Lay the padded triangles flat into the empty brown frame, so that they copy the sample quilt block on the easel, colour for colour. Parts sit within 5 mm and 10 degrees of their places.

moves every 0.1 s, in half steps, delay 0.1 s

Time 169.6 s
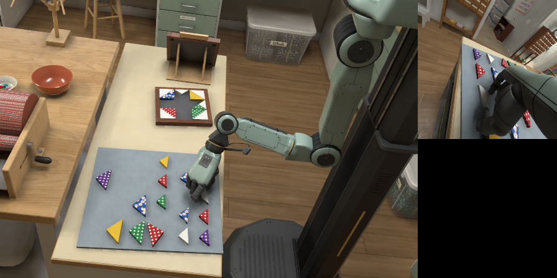C543 R528787488500600500446500416022t522528629i522584630m508552584r487549574e624740508

Rr500501498
R500494498
R500486500m500501499r500501498
R500472500
R498460504500502500500
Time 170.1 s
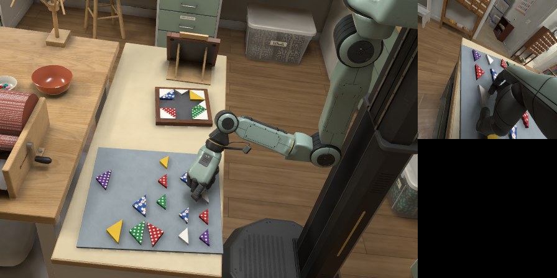C543 R528784488500600500446500416022t522528629i522584630m508553580r487550571e624740508

R496458517500508500500
R494466535500516500500
R489480564500530500500
R484492590500542500500
R482498609500550500500
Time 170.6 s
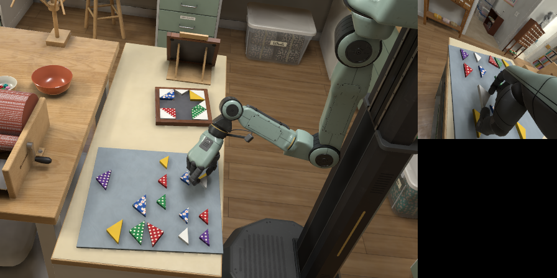C543 R525776502499600499429499430022t522528629i522584630m508553580r487550571e624740506

R482502619502556498500
R480502623502558498500
R480500625504560500500
R480500625504560500500
R480500623504558500500
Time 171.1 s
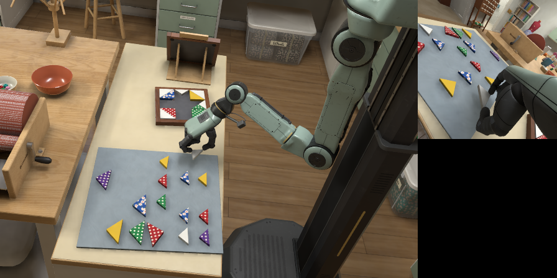C543 R520776536500600499403500478022t522528629i522584630m508553580r487550571e620740506

R480500623504558500500
R478500625504558500500
R478502623502558500500
R480504619504558500500
R484510607504550500500
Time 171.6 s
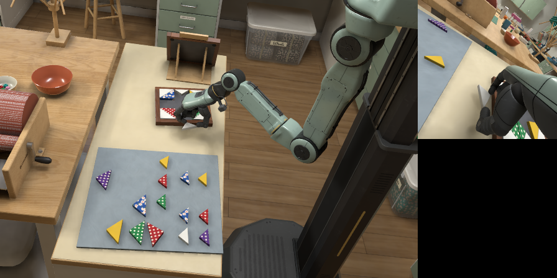C543 R514777570500600498405501532022t522528629i522584630m508553580r487550571e609740513

R486514588504542502500
R489516560504530502500
R494514533504516500500
R497512512
R498506502502502500500
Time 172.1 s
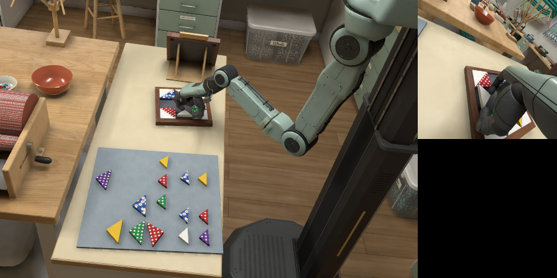C543 R512780585500600500416500554022t522528629i522584630m508553580r487550571e604740518

hold
hold
R500504502500498500500
R500508502500496500500
R500508502
